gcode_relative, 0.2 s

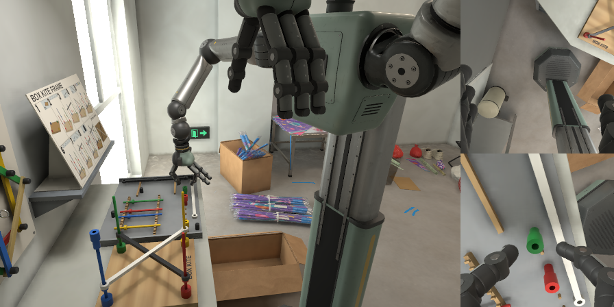R 286 -504 75, -4 1 -100, -83 56 4, 39, tips 0 -29 145, 23 103 129, 0 28 147, -23 103 129. L 441 258 603, 0 0 -100, 0 -100 0, 126, tips 0 76 145, 23 -74 147, 0 -74 147, -23 -74 147. Base. Camera 657 570 670, -44 -81 -38, -88 47 2

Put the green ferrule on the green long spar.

T1 G91 G1 X1.3 Y1.6 Z0.0
